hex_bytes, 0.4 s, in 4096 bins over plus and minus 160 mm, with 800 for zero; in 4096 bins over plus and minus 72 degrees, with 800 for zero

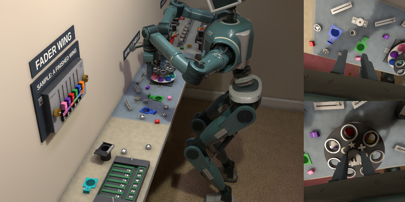R 58 932 1874, 0 100 0, 21 0 98, 29. L -10 861 1646, 0 100 0, 18 0 98, 32. Base. Camera 1885, 0 53 85, 100 0 0

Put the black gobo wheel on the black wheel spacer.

7FE7FE8A1800800800D45800800800800800800B61800800800
